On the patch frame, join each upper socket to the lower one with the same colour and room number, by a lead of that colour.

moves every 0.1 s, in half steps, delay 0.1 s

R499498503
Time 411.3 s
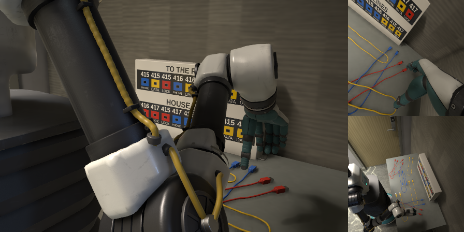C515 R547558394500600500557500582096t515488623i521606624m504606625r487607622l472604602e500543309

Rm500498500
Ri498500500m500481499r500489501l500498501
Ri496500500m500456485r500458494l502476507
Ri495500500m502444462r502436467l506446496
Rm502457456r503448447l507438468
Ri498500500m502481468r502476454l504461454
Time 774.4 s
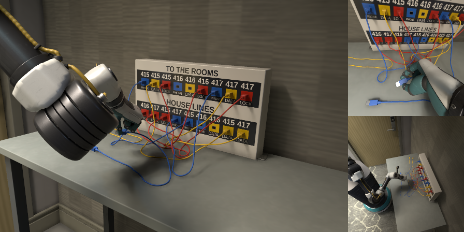C515 R464569465473588538590509542000t508537624i523556626m506545563r490542556l478542551e464530355

R543486470503556495500
R545486473503556495500t514522492i501477490
R547488475503556495500
R548488479505554493500
R550490485507554492500t504523491i502477490
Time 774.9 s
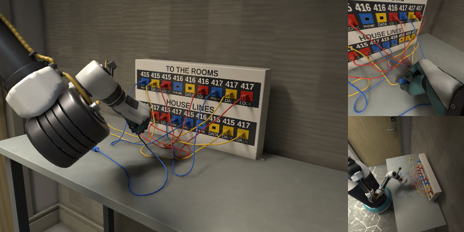C515 R477566458498588548600505494002t516534625i518558627m506545563r490543556l478542551e460533356

R557490495508556494500
R570494513507552492500t500523492
R579496534507548492500t500520493i502479491
R582502557505536493500t500521492i502477490
R579504575503522495500t502523491i501476489
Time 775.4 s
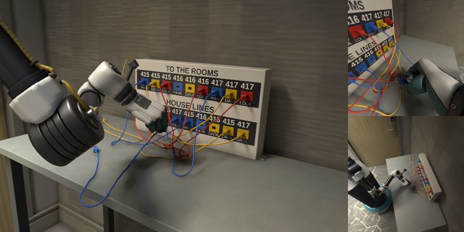C515 R494565458526584548587501451002t517534625i520558627m506545563r490543556l478542551e455538369

R573508587i498476489
R568508587t507523491i503477490
R562508573t502524491i504477490
R556506553500496500500
R545504527
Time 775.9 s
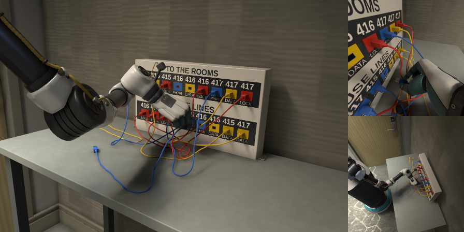C515 R514568478532583546582500442002t517533625i516557626m506545563r490543556l478542551e450536395

R532504508
R519502498t503520493i501479492
R509498498502500499500t504514496i500485495
R503496500t504512497i499487496
hold
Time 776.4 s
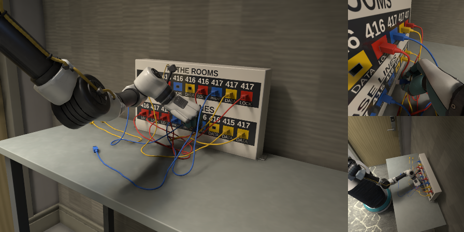C515 R521569482531583546582500443002t512534625i518558627m506545563r490543556l478542551e451533400

hold
Rt503514496
hold
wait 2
R499498496
hold
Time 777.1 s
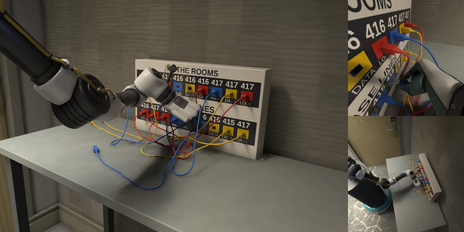C515 R522569482532583546582500443003t513533625i516558627m506545563r490543556l478542551e451532401

hold
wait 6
R497496500500504500500
R497494503500506500500
R497494505502508499500
R497494505502508499500
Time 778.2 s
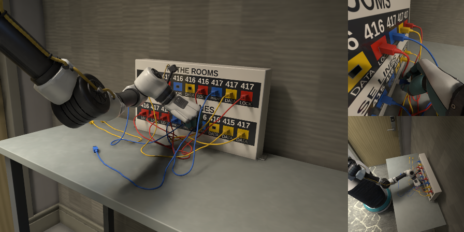C515 R522569482533583546581500442003t513533625i516558627m506545563r490543556l478542551e451532402

hold
R497496500500504500500
R497496500500504500500
R497496500500504500500
R497496500
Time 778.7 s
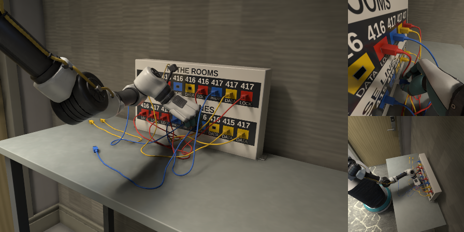C515 R522569483535582544578500438003t513533625i516558627m506545563r490543556l478542551e449532405

hold
hold
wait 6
R503496503
R506496508
R505494509
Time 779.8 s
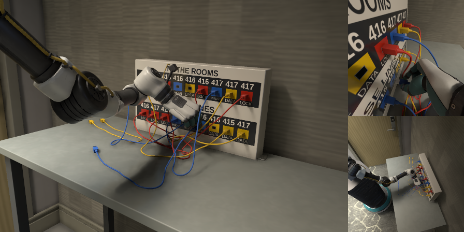C515 R522569483536582544578500437003t513533625i516558627m506545563r490543556l478542551e449531406

R502494506
R501496504
R501496504500502500500
R501496504501506502500
R498498504503508500500
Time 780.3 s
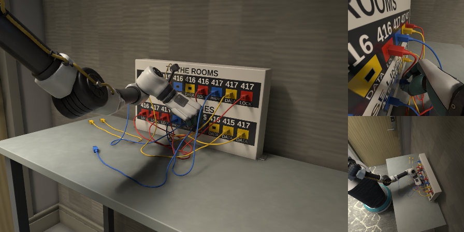C515 R523569485536582544577500437003t513533625i516558627m506545563r490543556l478542551e448529409

hold
R498496501t504516495i503484494
Rt504518494i503482493
Rt504520494i504480493
Rt504522493i504478492
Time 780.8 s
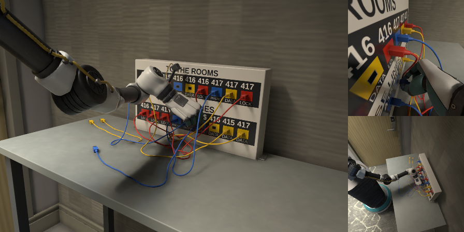C515 R523569486537582543575501434002t512533625i516558627m506545563r490543556l478542551e447528411

R498498504501504502500t505524491i504475489
R499498511504512502500i502474489
R499498514504512502500t505524491
R501498514
R503498513
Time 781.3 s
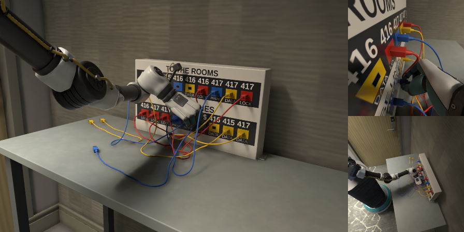C515 R524569487539582542571503429001t512535625i517558627m506545563r490543556l478542551e446526415

hold
hold
hold
R498498507t506520493i503477491m500500501r500500501l500500501
R498498504500496500500t505510497i501488495m500499505r500498503
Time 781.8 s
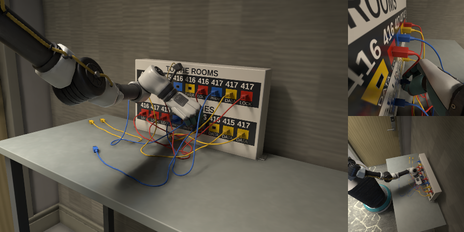C515 R524569487539582542570503429001t510536624i517558627m506545563r490543556l478542551e445524417

R495500497499492498500t504498500i499501498m500499510r500498506l501498505
R490500488499486498500t504493500i498506498m500500508r500498509l501497507
R485500479497482497500t504493500i499506498m500500506l501498506
R483498473497482497500t502494500l500499504
R488496479t500498500i498504500m500500502r500500502
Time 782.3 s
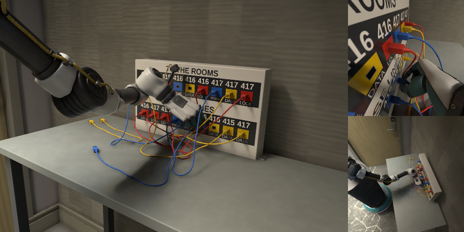C515 R522570485536582544577501436009t515529624i516563625m506544573r490540565l479539558e447529410

R494496489500496500500t499500500m500500501
R497496497500498500500t499501500
hold
Rt500501500
hold
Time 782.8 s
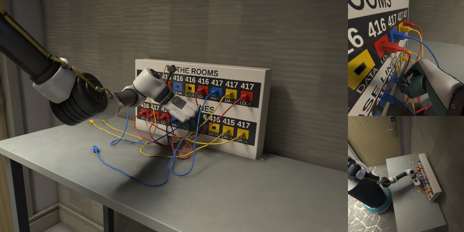C515 R521570483535582545579500439011t515528624i515566625m506544574r490540566l478539559e449532404

hold
Rt500505500i500497501
hold
Rt500505500i501496500
Rt500505500i501494500
Rt500505500i501494500
Rt500505500i500495500
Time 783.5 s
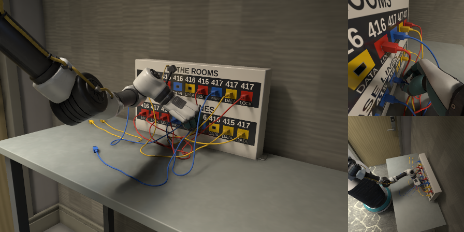C515 R521570483535582545579500439003t515534625i516561625m506544574r490540566l478539559e449532404

Rt500499500i500494500
Rt501505498i501495498
Rt501511496i502489496m500500498r500500497l501501498
Rt501513496i502489496m500500497
R500496503t501511497i501490497m500500497r500500497l501501497
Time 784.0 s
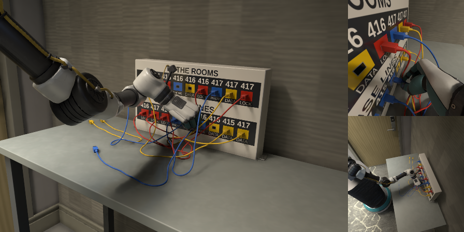C515 R521570483535582545579500439000t515537624i516555625m506544574r490540566l478539559e449532404

R501496507m500500497r500500497
R500498513t502511497i502489496m500500497r500500497l500500498
R501498517t502513496i502487495m500500497r500500497l500500498
R504496520t503515495i503485494m500500497r500500497l500500498
R505496525t503516494i503482493m500500497l500501498
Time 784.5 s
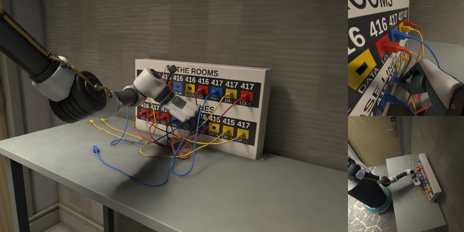C515 R521570484535582545579500438000t513539624i516556626m506544569r490540561l479540555e448531406

R504498527m500500497r500501497l500501498
R503500529t503511496i502487495m500500497r500501498
R504500530t503511496i502485495m500500499r500502499
Rt503512496i503484494
R506500526t503513495i503482493
